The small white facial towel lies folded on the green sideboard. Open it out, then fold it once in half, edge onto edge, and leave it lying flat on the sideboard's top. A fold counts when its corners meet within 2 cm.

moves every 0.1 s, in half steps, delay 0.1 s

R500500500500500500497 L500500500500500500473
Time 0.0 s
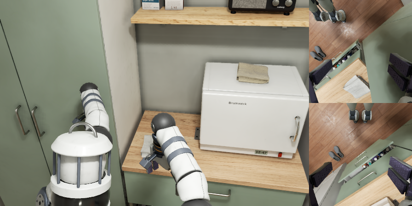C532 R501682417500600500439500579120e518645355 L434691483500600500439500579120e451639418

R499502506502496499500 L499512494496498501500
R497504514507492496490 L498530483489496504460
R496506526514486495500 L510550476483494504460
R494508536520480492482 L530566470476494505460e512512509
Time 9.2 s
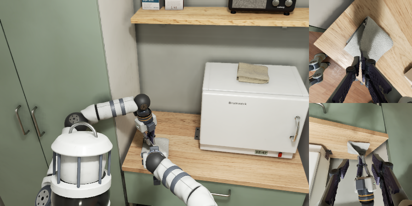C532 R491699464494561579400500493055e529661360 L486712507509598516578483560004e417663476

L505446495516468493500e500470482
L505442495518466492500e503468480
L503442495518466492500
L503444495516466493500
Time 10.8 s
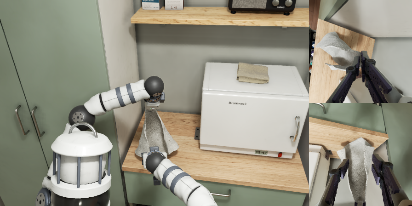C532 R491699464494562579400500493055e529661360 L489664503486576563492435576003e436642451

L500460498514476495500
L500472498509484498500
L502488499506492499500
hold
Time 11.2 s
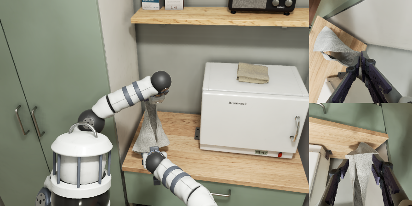C532 R491699464494562579400500493055e529661360 L489656502478571567478430568003e442643446

hold
hold
hold
hold
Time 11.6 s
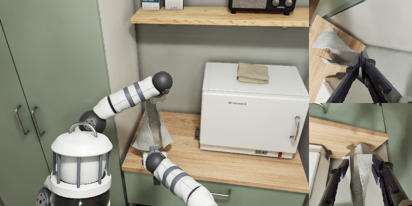C532 R491699464494562579400500493055e529661360 L489656502478571567478429567003e442643446

hold
hold
hold
hold
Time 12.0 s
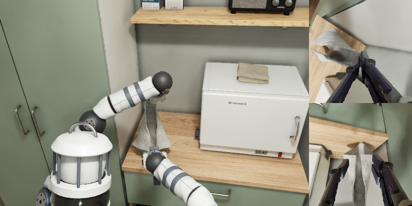C532 R491699464494562579400500493055e529661360 L489656502478571567478429567003e442643446

hold
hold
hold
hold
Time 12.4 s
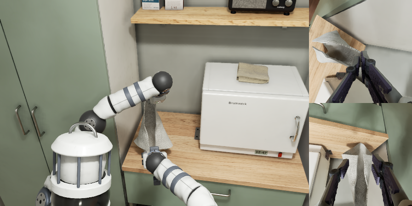C532 R491699464494562579400500493055e529661360 L489656502478571567478429567003e442643446

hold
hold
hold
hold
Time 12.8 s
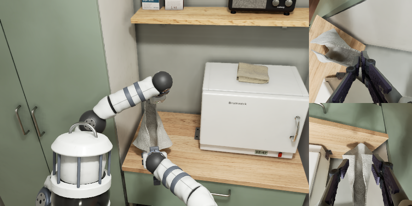C532 R491699464494562579400500493055e529661360 L489656502478571567478429567003e442643446

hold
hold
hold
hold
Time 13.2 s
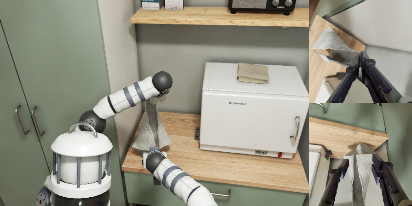C532 R491699464494562579400500493055e529661360 L489656502478571567478429567003e442643446

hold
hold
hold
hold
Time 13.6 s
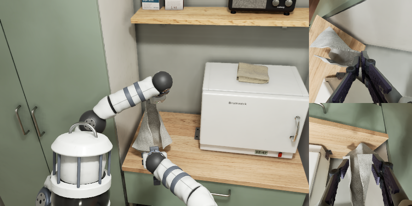C532 R491699464494562579400500493055e529661360 L489656502478571567478429567003e442643446

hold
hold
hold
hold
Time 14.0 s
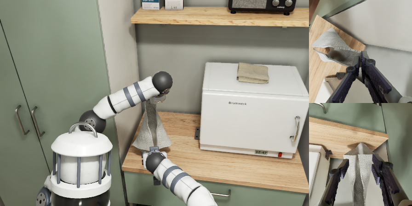C532 R491699464494562579400500493055e529661360 L489656502478571567478429567003e442643446

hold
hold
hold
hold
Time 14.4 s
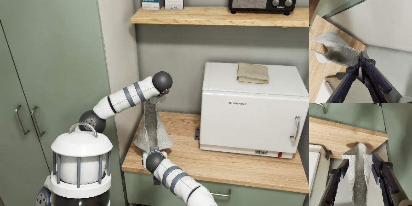C532 R491699464494562579400500493055e529661360 L489656502478571567478429567003e442643446

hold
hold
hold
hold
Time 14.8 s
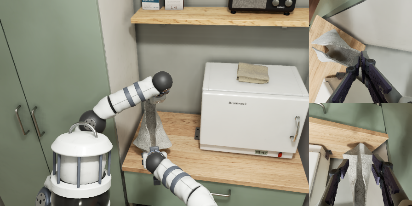C532 R491699464494562579400500493055e529661360 L489656502478571567478429567003e442643446

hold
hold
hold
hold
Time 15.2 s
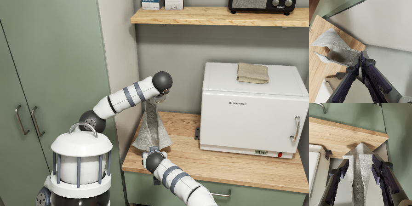C532 R491699464494562579400500493055e529661360 L489656502478571567478429567003e442643446

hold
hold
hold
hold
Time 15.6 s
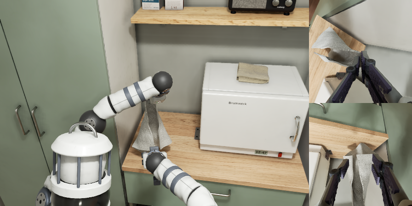C532 R491699464494562579400500493055e529661360 L489656502478571567478429567003e442643446

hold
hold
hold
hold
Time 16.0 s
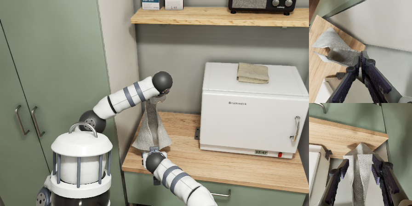C532 R491699464494562579400500493055e529661360 L489656502478571567478429567003e442643446

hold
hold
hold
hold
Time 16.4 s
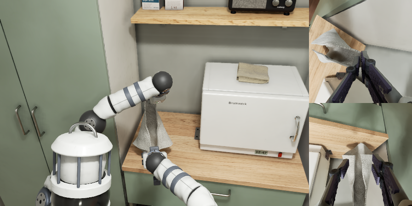C532 R491699464494562579400500493055e529661360 L489656502478571567478429567003e442643446

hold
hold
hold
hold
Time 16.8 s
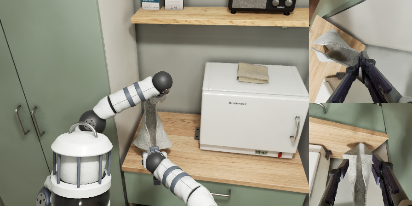C532 R491699464494562579400500493055e529661360 L489656502478571567478429567003e442643446

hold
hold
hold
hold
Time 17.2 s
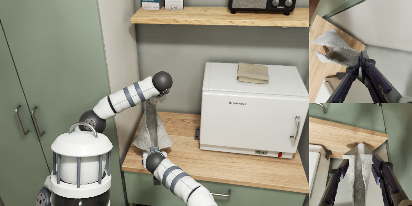C532 R491699464494562579400500493055e529661360 L489656502478571567478429567003e442643446

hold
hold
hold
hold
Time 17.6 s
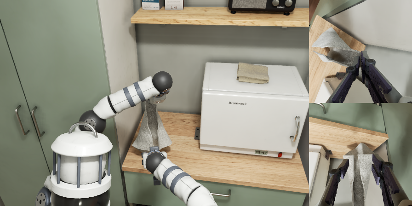C532 R491699464494562579400500493055e529661360 L489656502478571567478429567003e442643446

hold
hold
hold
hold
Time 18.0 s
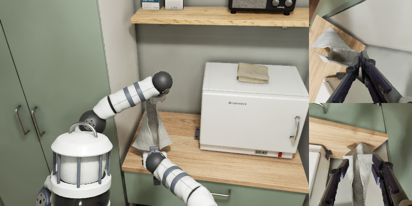C532 R491699464494562579400500493055e529661360 L489656502478571567478429567003e442643446

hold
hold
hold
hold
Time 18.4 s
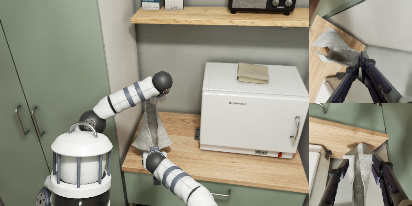C532 R491699464494562579400500493055e529661360 L489656502478571567478429567003e442643446

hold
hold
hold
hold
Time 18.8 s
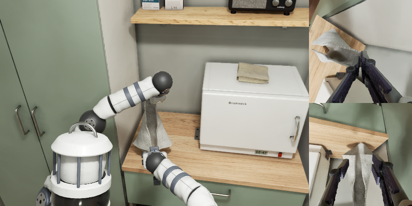C532 R491699464494562579400500493055e529661360 L489656502478571567478429567003e442643446

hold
R500500502500502500500
R502502511502510499500
R502506519504518499495
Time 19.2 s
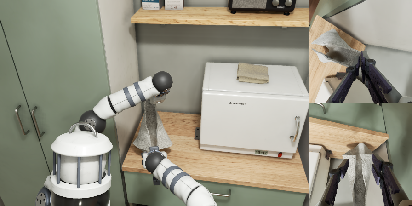C532 R491699464497561579400500496055e528661361 L489656502478571567478429567003e442643446

R503510530504526499500
R503510538504532499491
R503510540507536497500e453498551
R503510540509538498487
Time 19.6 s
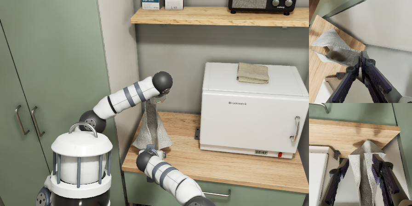C532 R492701472515558580402501517052e520659369 L489656502478571567478429567003e442643446

R505512542509538498500
R506514545507534497500
R510518545506528499500
R512522544504522499500
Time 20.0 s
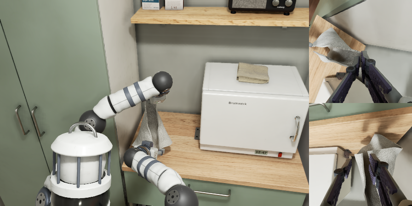C532 R493704481535554576409500541042e508662380 L489656502478571567478429567003e442643446

R516522539502514499500
R515522532
R514520528502500500500
R513518524e503532515
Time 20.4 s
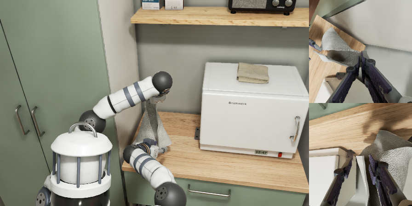C532 R497709489540553575412500547042e503667386 L489656502478571567478429567003e442643446

R509512514e508528510
hold
L498498500
R500500500500500500460
